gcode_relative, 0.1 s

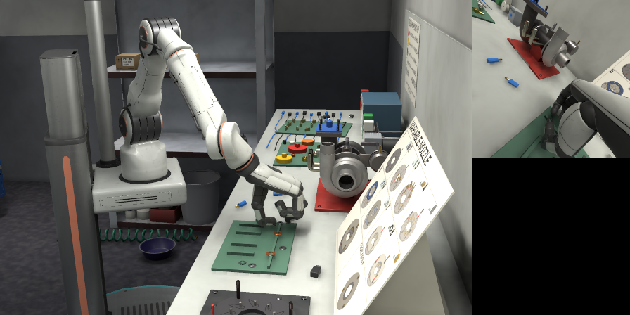R 389 -498 832, 6 0 -100, 100 4 6, 9, tips 25 45 154, 25 89 157, 9 62 105, -14 57 93, -31 56 84. Base. Camera 27 -1835 1450, 17 94 -30, 98 -19 -3

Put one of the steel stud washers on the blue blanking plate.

G91 G1 X0.0 Y0.0 Z0.0 A0.0 B0.0 C0.0 S3.3
M100 (thumb) 0.0 2.0 0.0
M100 (index) 0.0 -2.0 1.0
